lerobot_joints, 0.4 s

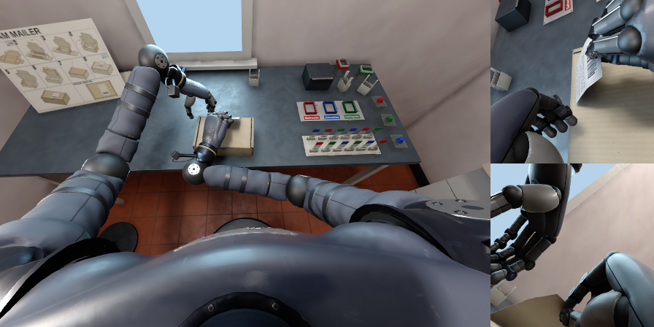R joints 28 -3 -74 87 -71 -103 68, 509 13 923, 67 -53 -52, 56 -9 82, 0, tips 15 42 124, 16 55 125, 7 44 67, -10 42 60, -21 41 54. L joints 47 18 -33 81 58 -93 -35, 569 106 896, -11 14 -98, -32 93 17, 57, tips 15 -11 124, 21 -83 125, 4 -83 125, -13 -83 122, -27 -85 109. Torso joints 708. Base. Camera 111 -7 1397, 42 -5 -90, -12 -99 0
{"right_j1.pos": 27.8, "right_j2.pos": -3.4, "right_j3.pos": -74.1, "right_j4.pos": 86.7, "right_j5.pos": -70.5, "right_j6.pos": -103.5, "right_j7.pos": 67.6, "right_grip.pos": 0, "right_thumb_x.pos": 15.1, "right_thumb_y.pos": 42.3, "right_thumb_z.pos": 124.0, "right_index_x.pos": 16.2, "right_index_y.pos": 54.9, "right_index_z.pos": 125.0, "right_middle_x.pos": 6.6, "right_middle_y.pos": 43.5, "right_middle_z.pos": 67.5, "right_ring_x.pos": -9.9, "right_ring_y.pos": 41.6, "right_ring_z.pos": 60.0, "right_little_x.pos": -21.5, "right_little_y.pos": 40.5, "right_little_z.pos": 54.2, "left_j1.pos": 46.5, "left_j2.pos": 18.0, "left_j3.pos": -33.2, "left_j4.pos": 80.8, "left_j5.pos": 58.0, "left_j6.pos": -92.5, "left_j7.pos": -35.3, "left_grip.pos": 59, "left_thumb_x.pos": 15.0, "left_thumb_y.pos": -10.8, "left_thumb_z.pos": 124.2, "left_index_x.pos": 20.8, "left_index_y.pos": -82.9, "left_index_z.pos": 125.3, "left_middle_x.pos": 3.8, "left_middle_y.pos": -82.9, "left_middle_z.pos": 125.0, "left_ring_x.pos": -12.6, "left_ring_y.pos": -83.2, "left_ring_z.pos": 121.6, "left_little_x.pos": -27.4, "left_little_y.pos": -85.2, "left_little_z.pos": 109.1, "t1.pos": 707.6, "forward.pos": 0.0, "left.pos": 0.0, "turn_left.pos": 0.0}

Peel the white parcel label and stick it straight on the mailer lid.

{"right_j1.pos": 29.2, "right_j2.pos": -3.0, "right_j3.pos": -76.9, "right_j4.pos": 84.6, "right_j5.pos": -67.9, "right_j6.pos": -105.2, "right_j7.pos": 70.7, "right_grip.pos": 0, "right_thumb_x.pos": 15.3, "right_thumb_y.pos": 45.3, "right_thumb_z.pos": 123.2, "right_index_x.pos": 16.7, "right_index_y.pos": 52.8, "right_index_z.pos": 124.3, "right_middle_x.pos": 6.6, "right_middle_y.pos": 43.5, "right_middle_z.pos": 68.4, "right_ring_x.pos": -10.0, "right_ring_y.pos": 41.7, "right_ring_z.pos": 59.6, "right_little_x.pos": -21.5, "right_little_y.pos": 40.5, "right_little_z.pos": 55.2, "left_j1.pos": 46.6, "left_j2.pos": 18.0, "left_j3.pos": -33.2, "left_j4.pos": 80.7, "left_j5.pos": 58.0, "left_j6.pos": -92.6, "left_j7.pos": -35.4, "left_grip.pos": 60, "left_thumb_x.pos": 14.6, "left_thumb_y.pos": -11.1, "left_thumb_z.pos": 124.2, "left_index_x.pos": 21.2, "left_index_y.pos": -83.4, "left_index_z.pos": 125.3, "left_middle_x.pos": 3.7, "left_middle_y.pos": -83.0, "left_middle_z.pos": 125.0, "left_ring_x.pos": -12.6, "left_ring_y.pos": -83.4, "left_ring_z.pos": 121.6, "left_little_x.pos": -27.3, "left_little_y.pos": -85.2, "left_little_z.pos": 109.1, "t1.pos": 707.2, "forward.pos": 0.0, "left.pos": 0.0, "turn_left.pos": 0.0}
